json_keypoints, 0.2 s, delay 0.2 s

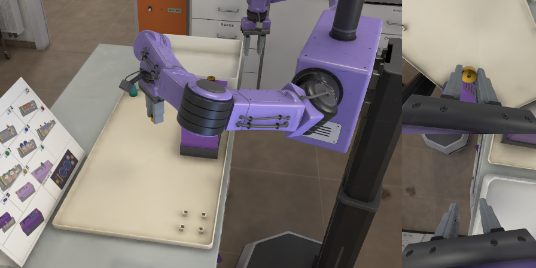R 358 -282 1037, 0 0 -100, 84 55 0, 39. L 478 235 1048, 1 0 -100, 83 -56 1, 27. Base. Camera -8 1078 1742, 30 -73 -62, -92 -40 2
{"right": {"points": [358.0, -282.4, 1156.7, 333.3, -298.3, 1036.7, 382.3, -266.2, 1036.7]}, "left": {"points": [477.4, 235.2, 1168.2, 497.7, 222.0, 1048.4, 459.2, 248.3, 1048.0]}, "base": [0.0, 0.0, 0.000]}

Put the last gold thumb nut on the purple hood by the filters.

{"right": {"points": [357.9, -282.8, 1156.7, 333.1, -298.5, 1036.7, 382.2, -266.5, 1036.7]}, "left": {"points": [405.9, 161.4, 1168.0, 416.2, 158.8, 1048.0, 395.4, 163.6, 1048.0]}}
